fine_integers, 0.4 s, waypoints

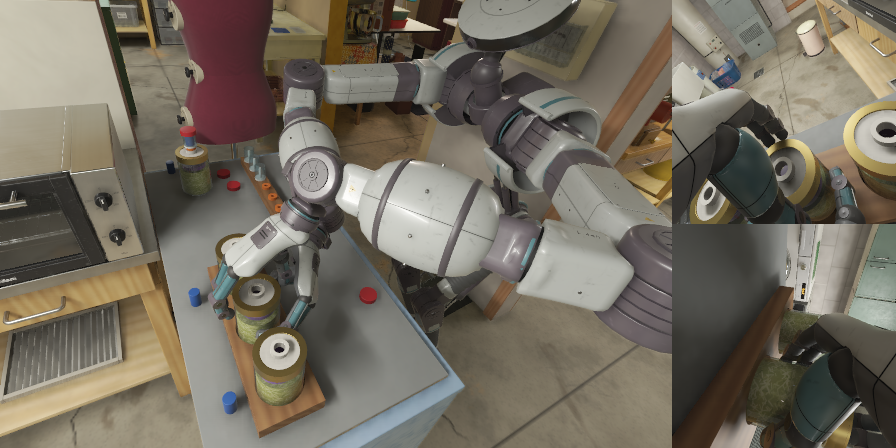R 752 352 76, 86 18 -48, -20 98 0, 79, tips 21 8 153, 33 108 154, 9 107 154. L 758 353 148, 0 -1 -100, -93 -38 1, 97, tips 22 1 154, 34 -116 155, 9 -116 155. Camera 783 772 673, -27 -71 -64, -96 27 11
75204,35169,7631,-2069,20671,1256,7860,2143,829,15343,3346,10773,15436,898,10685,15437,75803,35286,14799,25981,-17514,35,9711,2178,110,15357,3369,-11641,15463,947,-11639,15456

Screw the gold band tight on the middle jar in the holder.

75209,35136,7664,-2067,20670,1272,6397,2296,3834,15043,3242,9249,15366,831,9183,15238,75803,35261,14845,30596,-7159,-13,9328,2178,-140,15357,3368,-11292,15463,946,-11289,15456
